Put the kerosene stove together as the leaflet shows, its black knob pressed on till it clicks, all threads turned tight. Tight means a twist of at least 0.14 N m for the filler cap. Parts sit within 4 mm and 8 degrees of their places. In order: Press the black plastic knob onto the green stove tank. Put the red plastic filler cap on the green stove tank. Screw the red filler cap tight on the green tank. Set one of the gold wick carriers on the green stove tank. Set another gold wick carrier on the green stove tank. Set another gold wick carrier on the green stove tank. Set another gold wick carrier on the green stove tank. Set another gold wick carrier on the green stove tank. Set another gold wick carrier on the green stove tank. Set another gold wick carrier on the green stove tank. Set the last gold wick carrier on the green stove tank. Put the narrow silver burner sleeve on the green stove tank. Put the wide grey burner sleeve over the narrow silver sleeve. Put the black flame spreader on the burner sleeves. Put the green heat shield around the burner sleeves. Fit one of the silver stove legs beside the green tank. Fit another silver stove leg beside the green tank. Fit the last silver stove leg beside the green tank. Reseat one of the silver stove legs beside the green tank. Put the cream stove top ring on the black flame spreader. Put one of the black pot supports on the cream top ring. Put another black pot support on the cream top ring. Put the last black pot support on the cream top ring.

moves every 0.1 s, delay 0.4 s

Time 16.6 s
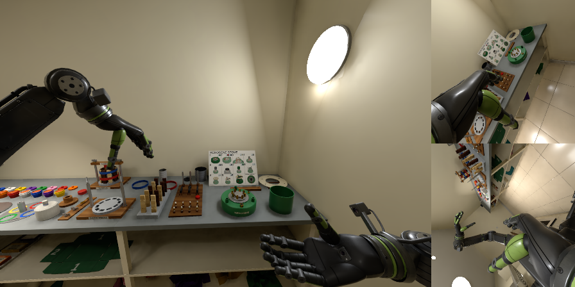C513 R531555312416446503448582523096t515488623i521606624m504606625r487607622l472604602e620561236 L436537358500600500448500415096t515512623i521394624m504394625r487393622l472396602e387540296 E532513

R522521499483508518500e504536480
R523525498482509518500e503534476
R522526497483508517500e502529475
R519524496484507515500e500525477
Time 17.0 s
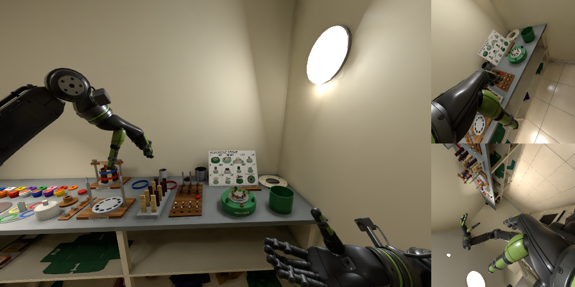C513 R535559313424437514439577517096t515488623i521606624m504606625r487607622l472604602e622568232 L436537358500600500448500415096t515512623i521394624m504394625r487393622l472396602e387540296 E532513

R516521496487506511500e499520480
R510514496492504507500
R505507498496502504500
R502502498
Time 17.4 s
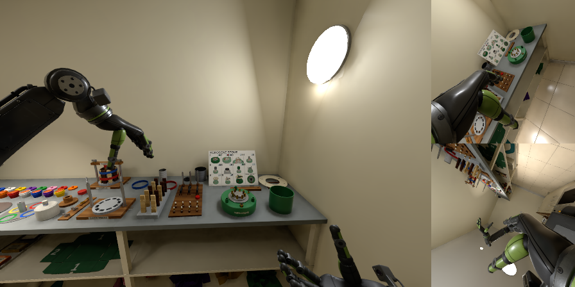C513 R545569314446426540422562507096t515488623i521606624m504606625r487607622l472604602e623582222 L436537358500600500448500415096t515512623i521394624m504394625r487393622l472396602e387540296 E532513

hold
R500499498500500500500
hold
R501499499
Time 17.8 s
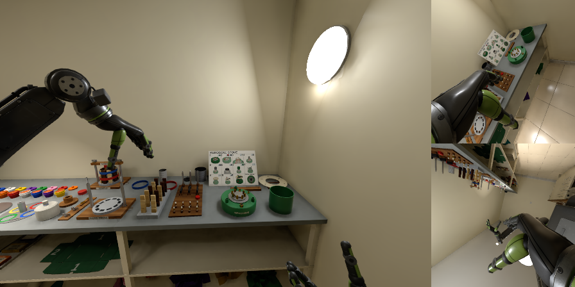C513 R551576314458427554415552505096t515488623i521606624m504606625r487607622l472604602e623588216 L436537358500600500448500415096t515512623i521394624m504394625r487393622l472396602e387540296 E532513

R502501502498501501500
R503504508495502504500e497509503
R506508514492504507500e495516503
R511513520489506510500e492522503
R515518524485507513500e489527503
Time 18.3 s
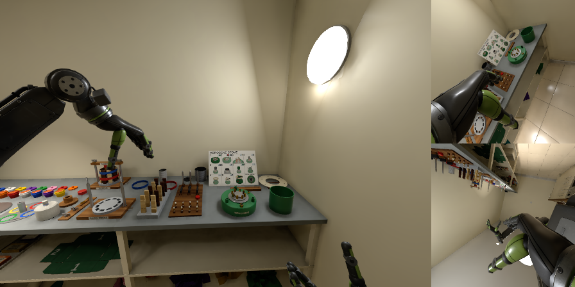C513 R551576314458427554415552505096t515488623i521606624m504606625r487607622l472604602e623588216 L436537358500600500448500415096t515512623i521394624m504394625r487393622l472396602e387540296 E532513

R520524527483509516500e486532502
R525531528481511519500e482536499
R530536526479513522500e479538496
R534542521478514524500e476538493
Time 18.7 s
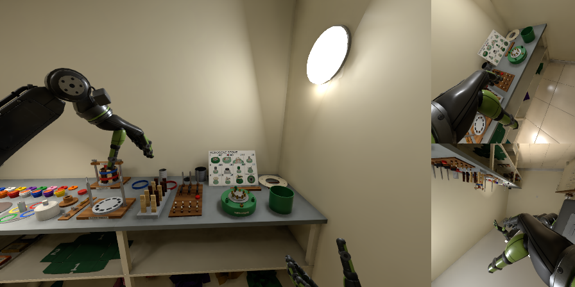C513 R554580321469431565410544504096t515488623i521606624m504606625r487607622l472604602e621595217 L436537358500600500448500415096t515512623i521394624m504394625r487393622l472396602e387540296 E532513

R536549516479514525500e475537490
R536552510480514526500e474534489
R534553503482514525500e474530487
R530549498484513521500e476524487
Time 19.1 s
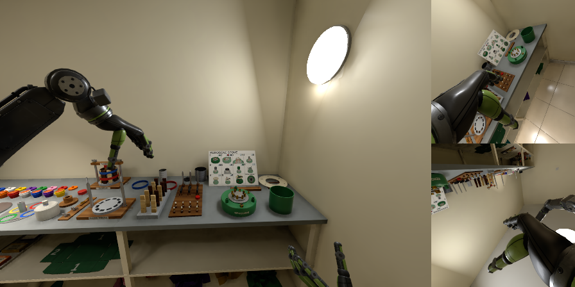C513 R566594334499448585402519510096t515488623i521606624m504606625r487607622l472604602e613610217 L436537358500600500448500415096t515512623i521394624m504394625r487393622l472396602e387540296 E532513

R525543495487511518500e479519488
R518532493491508513500e484514491
R510520494494505508500e490509494
R505508497e496504498
